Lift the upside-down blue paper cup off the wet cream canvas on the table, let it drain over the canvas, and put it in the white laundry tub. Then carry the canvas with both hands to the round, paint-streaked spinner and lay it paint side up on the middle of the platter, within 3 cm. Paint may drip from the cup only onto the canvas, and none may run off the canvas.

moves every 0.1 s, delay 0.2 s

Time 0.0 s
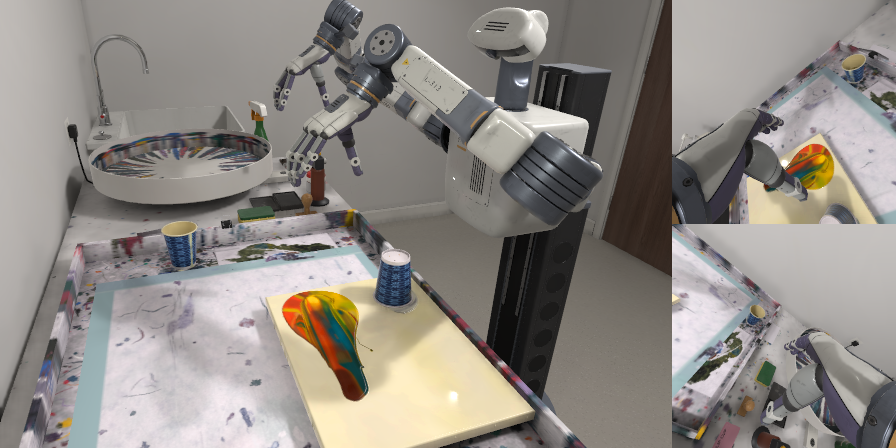C525 R482563557500600500406500467096t515488623i521606624m504606625r487607622l472604602e515554639 L498573458500600500594500534096t515512623i521394624m504394625r487393622l472396602e572558409

hold
B500503500
B500512500
B500525500
B500537500
B500547500
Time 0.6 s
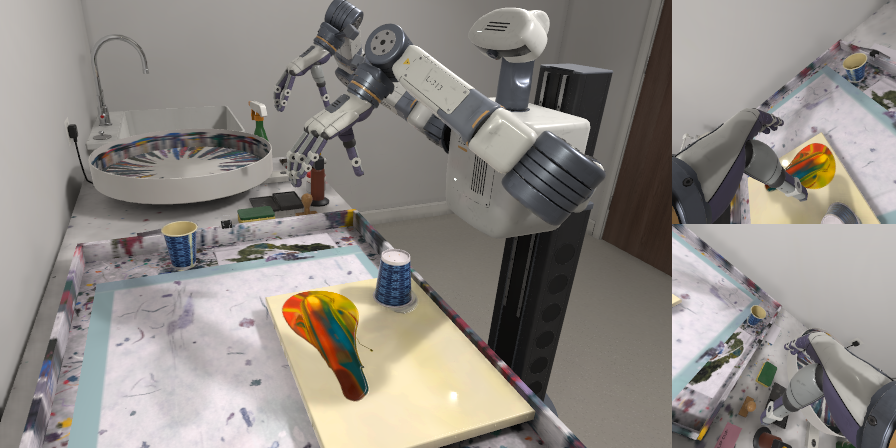C525 R483564554500600500406500467096t515488623i521606624m504606625r487607622l472604602e517554634 L499573455500600499594500534096t515512623i521394624m504394625r487393622l472396602e574558404

B500555499
B500560499
B500564500
B500564500
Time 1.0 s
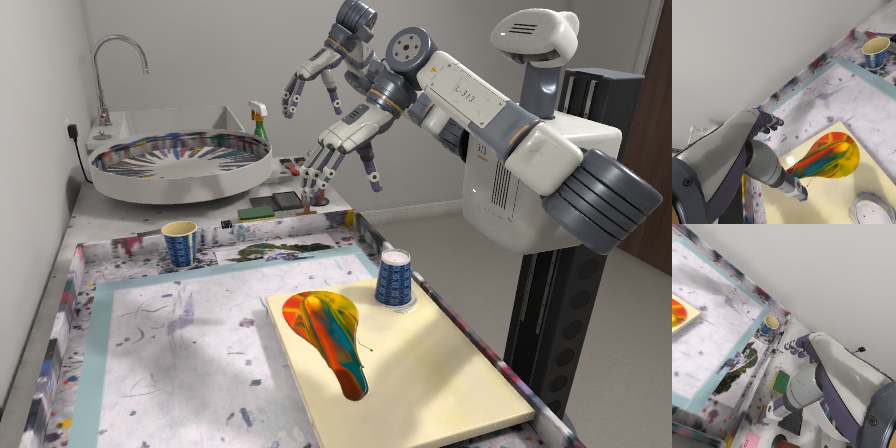C525 R491564531500600500406500467096t515488623i521606624m504606625r487607622l472604602e525554612 L507573432500600500594500534096t515512623i521394624m504394625r487393622l472396602e582558383

B500564499
B500560499
B500553500
B500544500
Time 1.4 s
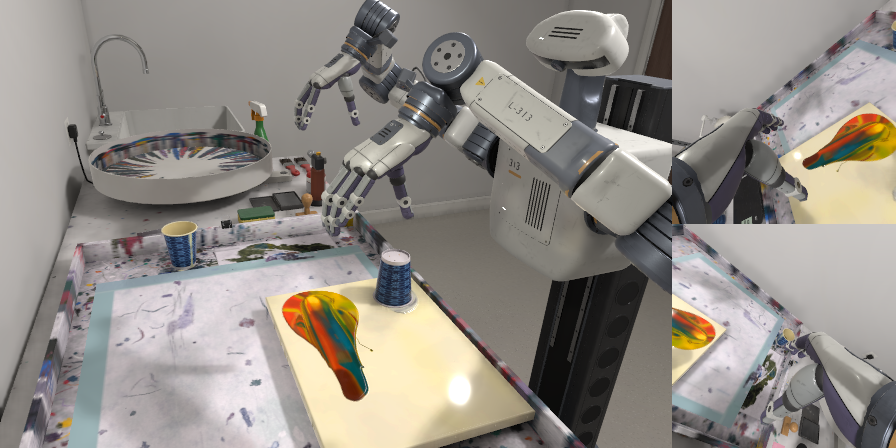C525 R500563505500600500406500467096t515488623i521606624m504606625r487607622l472604602e534554587 L516573406500600500594500533096t515512623i521394624m504394625r487393622l472396602e591558357

B500535500
B500524500
B500511500
hold
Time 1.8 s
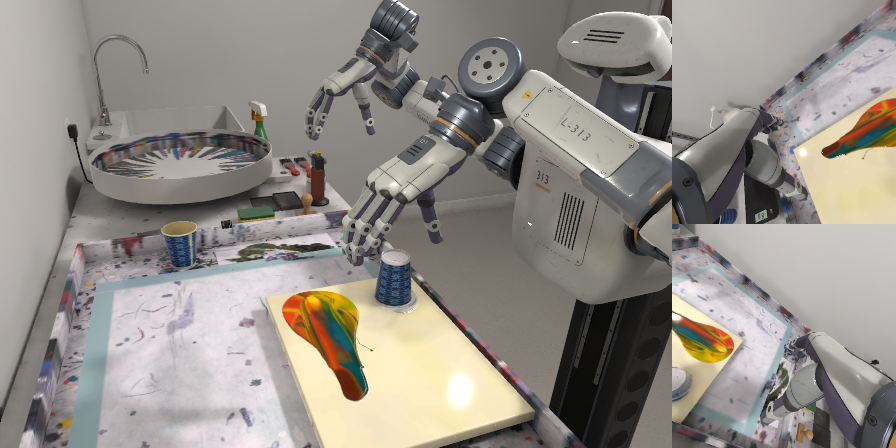C525 R506563490500600500406500467096t515488623i521606624m504606625r487607622l472604602e539554572 L522573390500600500594500533096t515512623i521394624m504394625r487393622l472396602e596558342

hold
R504507495500498500500t500505501i500495501m500495500r500495500l500497502 B500501500
R512513484500497500500
R519520473500495500500t500505501i500495501m500495500r500495500l500497502
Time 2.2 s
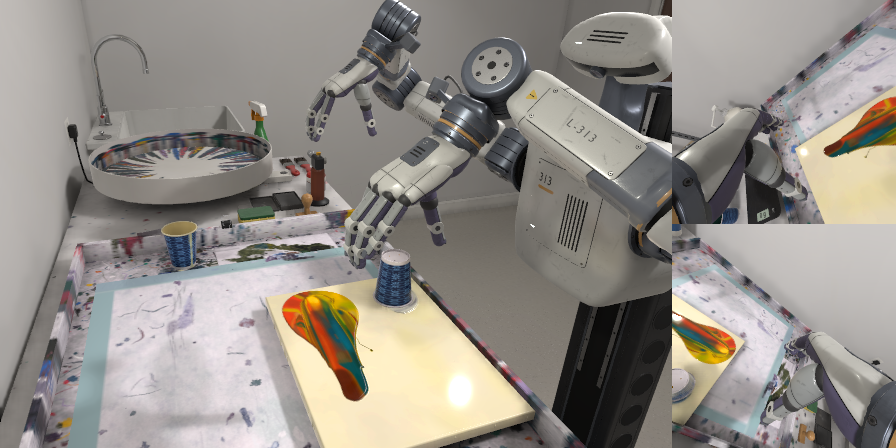C525 R507565489500600500406500466096t515491624i521602625m504603625r488603622l472603603e539554571 L521573391500600500594500533096t515512623i521394624m504394625r487393622l472396602e596558341

R523525468500493500500t500504501m500499500r500497500l500497501
R525531466500491500500t500509502i500495501m500499500l500498501
R527534464500491500500t500503501i500499500
R528536462500491499500t500505500i500498500m500498500e486498479
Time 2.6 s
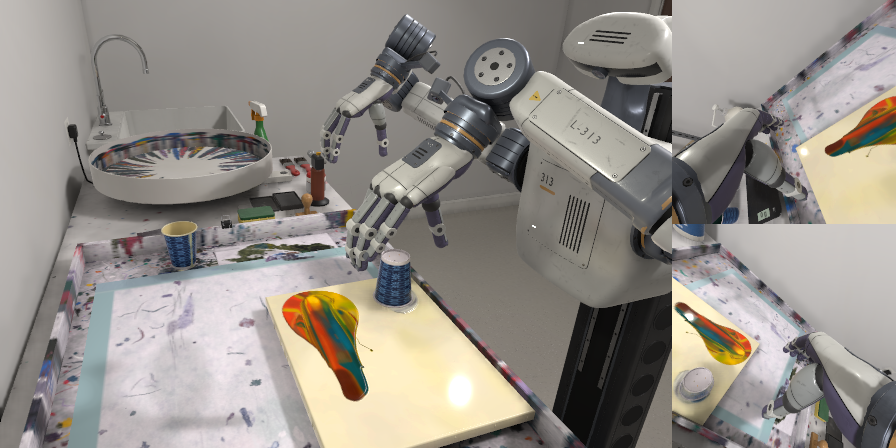C525 R516576476499600500410500457086t515498626i521597626m504601625r488600622l472600605e535554566 L522573390500600500594500533096t515512623i521394624m504394625r487393622l472396602e596558341

R527538463499492499500t500508501i500497501m500497501
R525542466499493500500t500508501i500496501m500497500
R522545471499493500500t500492499i500503499m500500499
R517546478500495500500m500501500
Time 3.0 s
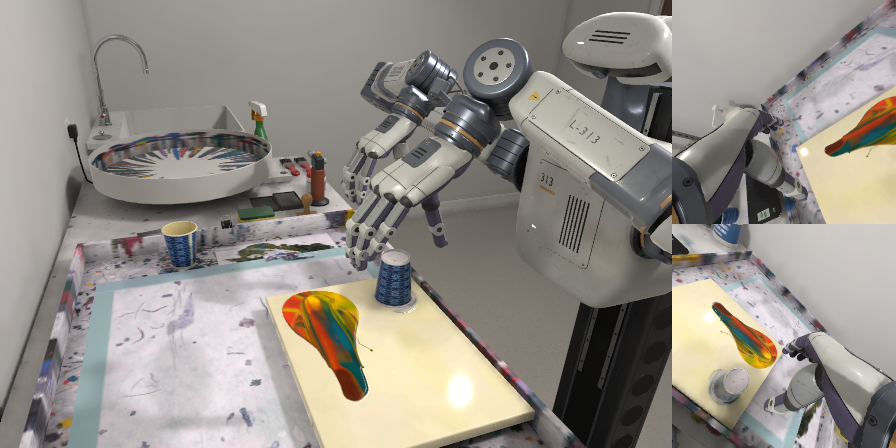C525 R525589463500600500414500448076t515505626i521595627m504598626r488600622l472599605e529554557 L522573390500600500594500533096t515512623i521394624m504394625r487393622l472396602e596558341

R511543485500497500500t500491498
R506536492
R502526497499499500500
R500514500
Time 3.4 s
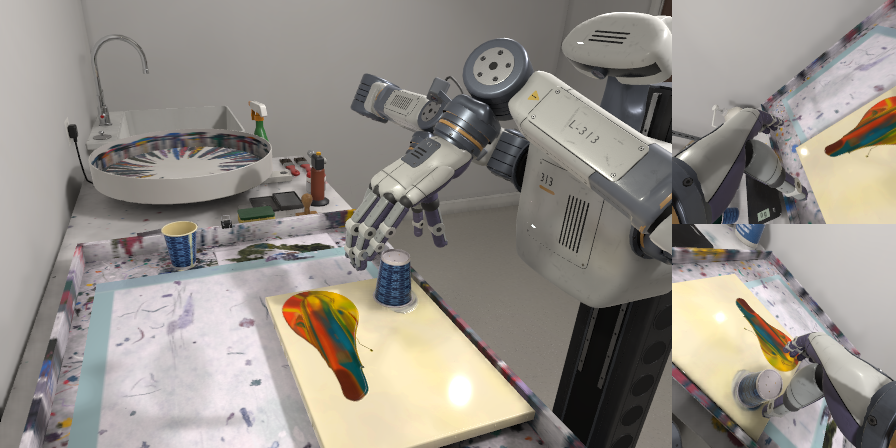C525 R531606456500600500417500444089t515495625i521599625m504599626r488600622l472599605e524560549 L522573390500600500594500533096t515512623i521394624m504394625r487393622l472396602e596558341

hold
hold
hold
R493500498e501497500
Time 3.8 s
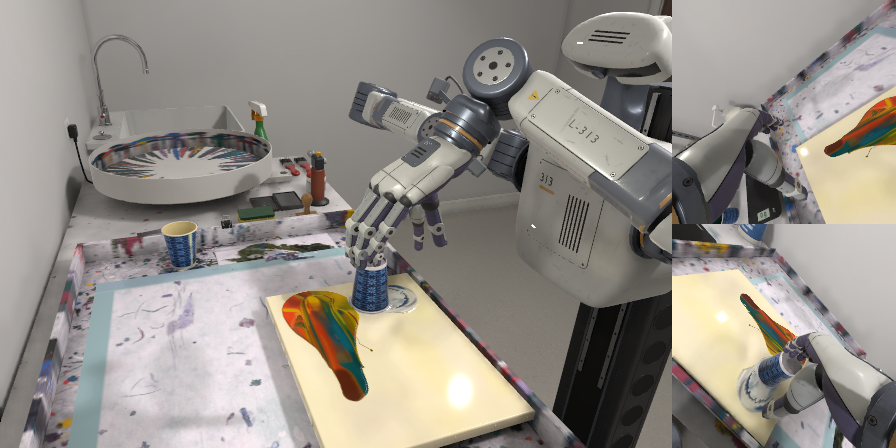C525 R531610456500600499418499443090t515495624i521599625m504599626r488600622l472599605e523562549 L522573390500600500594500533096t515512623i521394624m504394625r487393622l472396602e596558341

R486500495
R480500493501500499500
R478500492
R480500492
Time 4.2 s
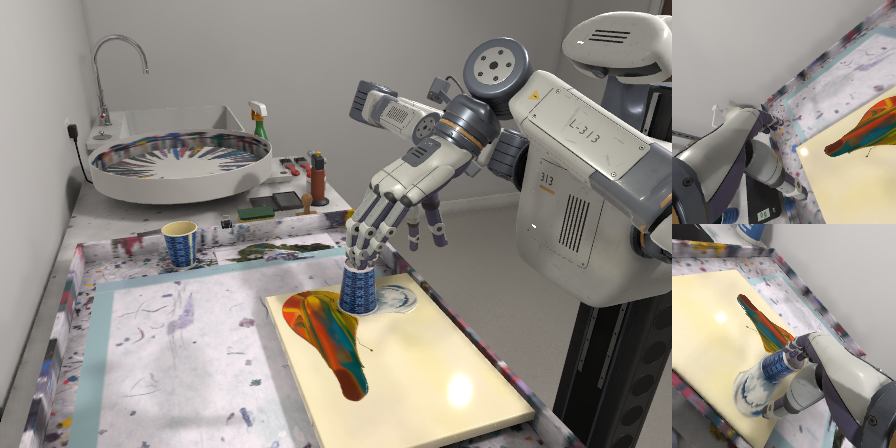C525 R526610454500600500418500443090t515495624i521599625m504599626r488600622l472599605e523562549 L522573390500600500594500533096t515512623i521394624m504394625r487393622l472396602e596557341

R484501494
R491501497m500500499
R497500499
hold
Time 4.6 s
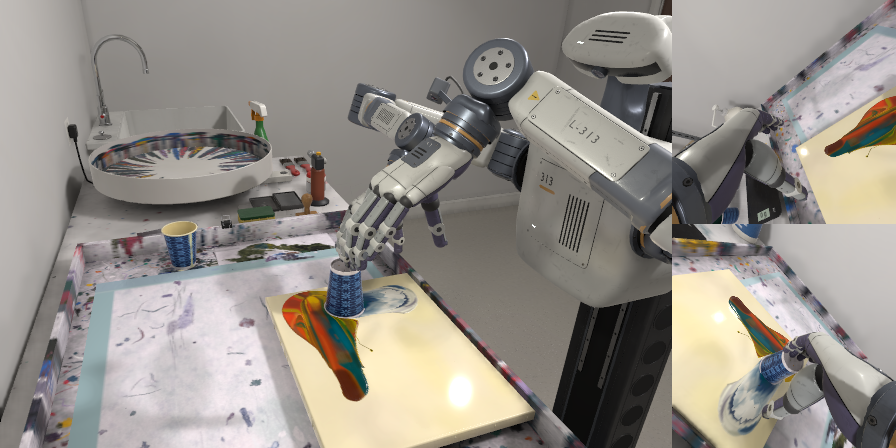C525 R520610452501600500418501443090t515495624i521599625m504599625r488600622l472599605e522563548 L522573390500600500594500533096t515512623i521394624m504394625r487393622l472396602e596558341

hold
R492496497
R484493493500500501500
R476494489
R473499488
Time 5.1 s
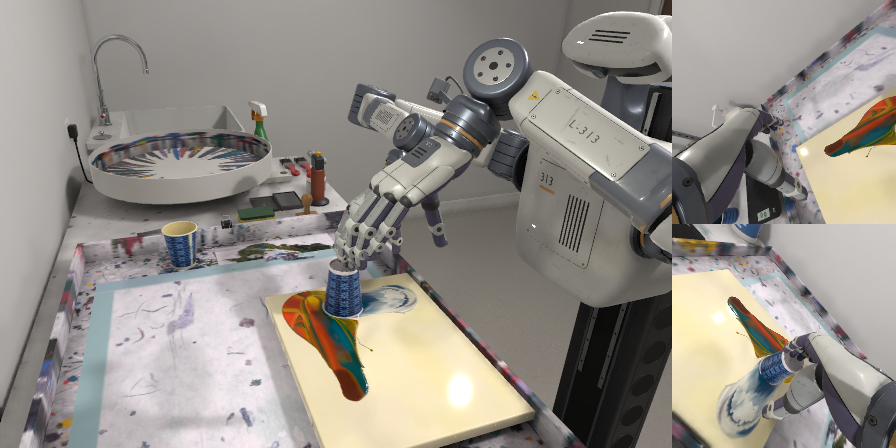C525 R518609451500600500418501443090t515495624i521599625m504599625r488600622l472599605e522563547 L522573390500600500594500533096t515512623i521394624m504394625r487393622l472396602e596557341

R475504489
R481506492
R489504496
hold
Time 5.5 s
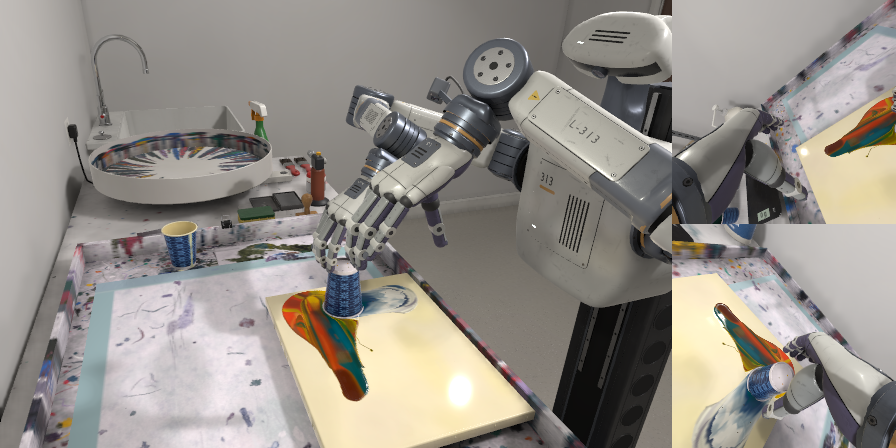C525 R508609447500600501418501443090t515495624i521599625m504599625r488600622l472599605e521564544 L522573390500600500594500533096t515512623i521394624m504394625r487393622l472396602e596557341

hold
hold
R500502500
R500504501499500500500
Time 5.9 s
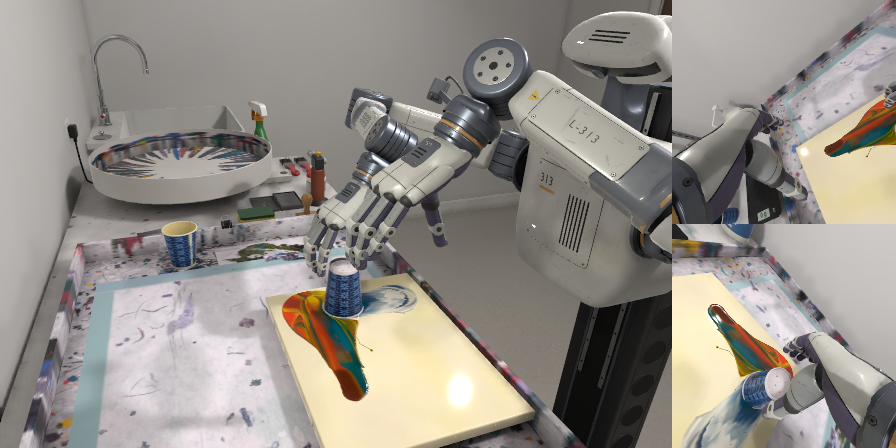C525 R506609446500600500418500443090t515495624i521599625m504599625r488600622l472599605e520565544 L522573390500600500594500533096t515512623i521394624m504394625r487393622l472396602e596557341

R500506501
R500506501
R500506501
R500506501
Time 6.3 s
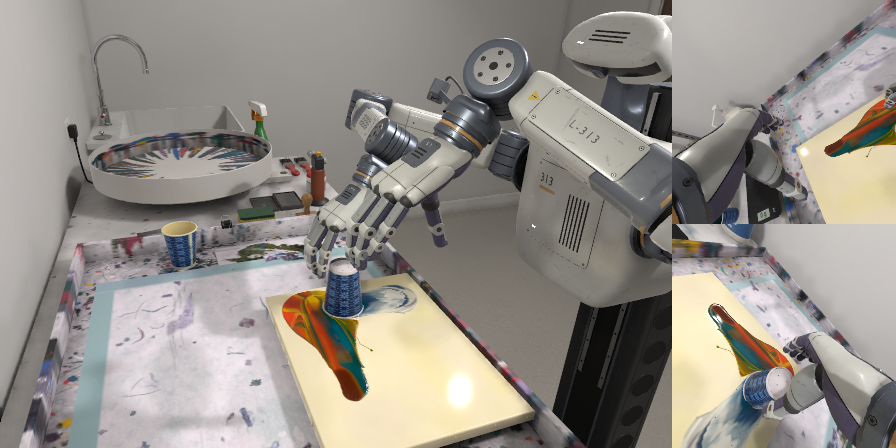C525 R506611446500600500418500443090t515495624i521599625m504599625r488600622l472599605e520566544 L522573390500600500594500533096t515512623i521394624m504394625r487393622l472396602e596558341

R500506500
R500506500
R500506500
R500506500
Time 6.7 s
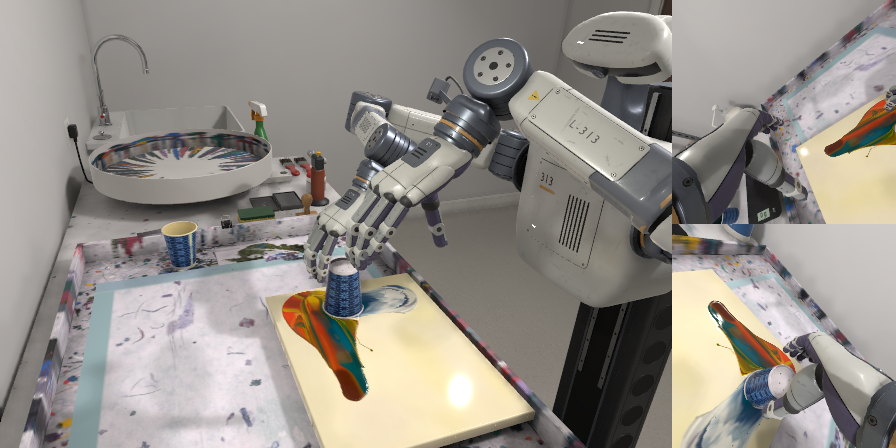C525 R506613446500600500418500443090t515495624i521599625m504599625r488600622l472599605e520567544 L522573390500600500594500533096t515512623i521394624m504394625r487393622l472396602e596558341

R500506500
R500506500
R500506500
R500506500
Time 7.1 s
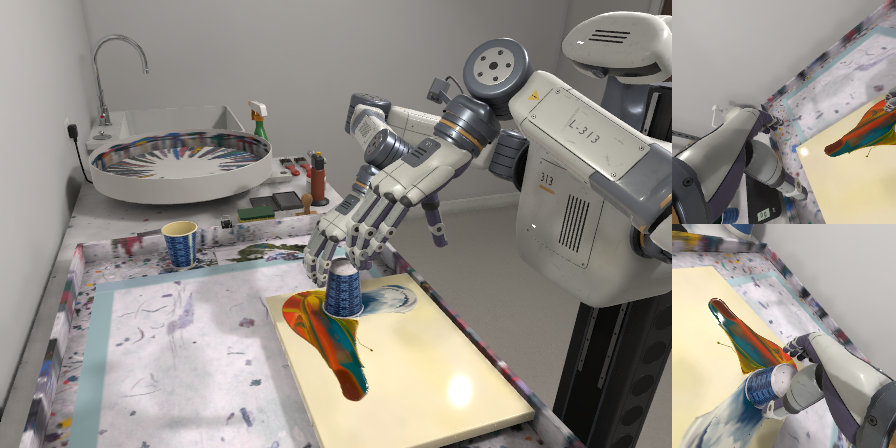C525 R506616446500600500418500443090t515495624i521599625m504599625r488600622l472599605e520568544 L522573390500600500594500533096t515512623i521394624m504394625r487393622l472396602e596558341

R500506500
R500506500
R500506500
R500506500
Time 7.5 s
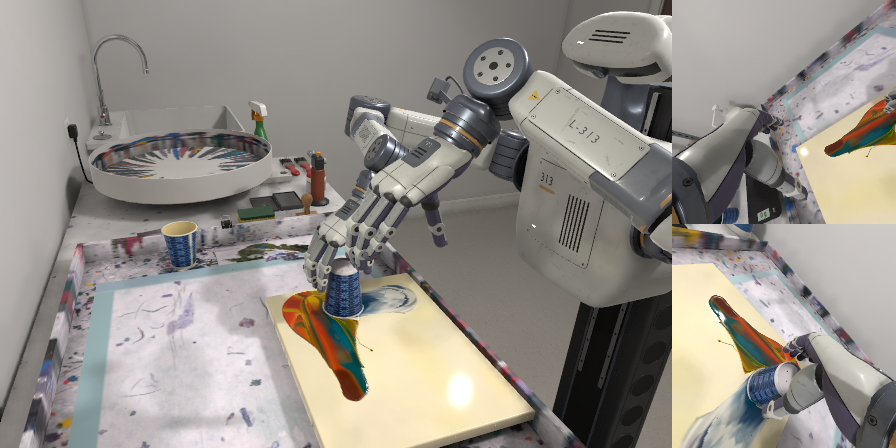C525 R506618446500600500418499443090t515495624i521599625m504599625r488600622l472599605e520569544 L522573390500600500594500533096t515512623i521394624m504394625r487393622l472396602e596557341

R500506500
R500506500
R500506500
R500506500e500500500
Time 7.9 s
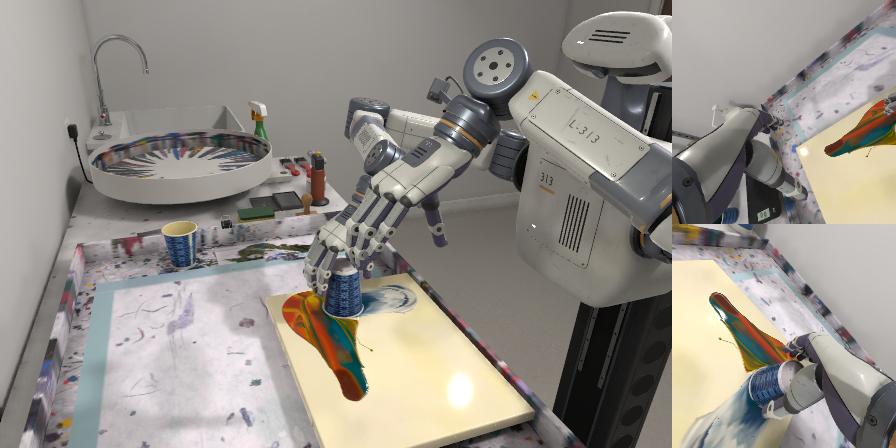C525 R506621446500600500418500443090t515495624i521599625m504599625r488600622l472599605e520571544 L522573390500600500594500533096t515512623i521394624m504394625r487393622l472396602e596557341

R500505500e500500500
Re500500499
hold
hold
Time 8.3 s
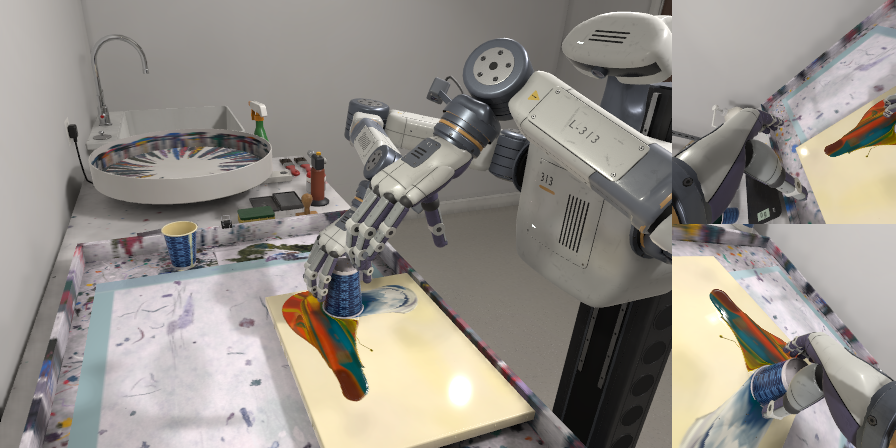C525 R506623446500600499418500443090t515495624i521599625m504599625r488600622l472599605e520571544 L522573390500600500594500533096t515512623i521394624m504394625r487393622l472396602e596558341

Rt500505500i500494500m500494500r500495500l500499501
hold
Rt500505500i500495500m500494501r500495500l500497501
Rt500505500i500495500m500494501r500495500l500495502
Rt500505500i500494500m500495500r500495500l500495502
